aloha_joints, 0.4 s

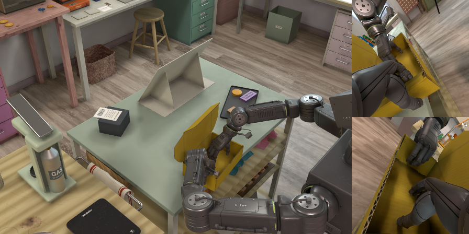R joints 74 33 -90 76 100 -51 -41, 568 -86 817, 0 -6 -100, 24 97 -6, 60, tips 12 3 105, 18 76 105, 4 76 105, -11 76 102, -23 77 90. L joints 78 37 -94 91 96 -48 -28, 522 64 837, -1 5 -100, -24 97 5, 50, tips 13 -7 104, 17 -66 105, 3 -73 105, -10 -70 102, -23 -65 92. Torso joints 675. Base. Camera -111 968 2027, 52 -58 -62, -74 -68 1
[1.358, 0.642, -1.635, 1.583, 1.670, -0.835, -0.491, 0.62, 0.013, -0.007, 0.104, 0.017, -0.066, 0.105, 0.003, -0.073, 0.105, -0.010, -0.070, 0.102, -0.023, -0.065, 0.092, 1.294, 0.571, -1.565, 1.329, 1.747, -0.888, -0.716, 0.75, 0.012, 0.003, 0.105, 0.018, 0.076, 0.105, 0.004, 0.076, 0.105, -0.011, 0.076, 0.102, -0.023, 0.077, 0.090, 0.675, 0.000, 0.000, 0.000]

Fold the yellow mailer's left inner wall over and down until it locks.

[1.372, 0.602, -1.661, 1.542, 1.669, -0.917, -0.541, 0.40, 0.013, -0.019, 0.104, 0.017, -0.060, 0.105, 0.003, -0.066, 0.105, -0.010, -0.069, 0.102, -0.023, -0.062, 0.092, 1.290, 0.550, -1.580, 1.300, 1.740, -0.903, -0.716, 0.79, 0.012, 0.004, 0.105, 0.018, 0.075, 0.106, 0.003, 0.083, 0.108, -0.011, 0.076, 0.102, -0.023, 0.077, 0.091, 0.674, 0.000, 0.000, 0.000]
